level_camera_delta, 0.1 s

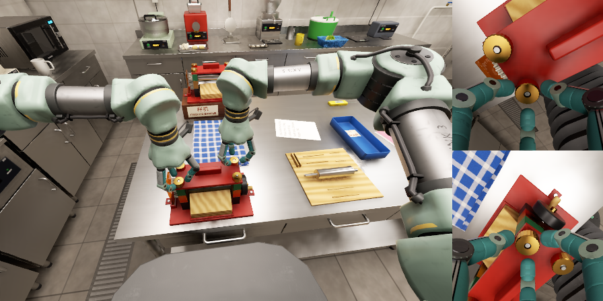R 26 406 378, 0 100 0, 25 0 -97, 34, tips 0 -25 147, 21 13 146, -21 13 147. L -133 406 297, 0 100 -1, 99 0 12, 34, tips 0 25 146, 22 -13 146, -22 -12 146. Base. Head -7 45. Camera 572, 0 71 71, 100 0 0

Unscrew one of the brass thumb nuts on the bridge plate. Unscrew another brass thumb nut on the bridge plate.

R500503500500578500501i500499500m500500500 L501503500500578499499t500500500i500500500m500500500 B500500500
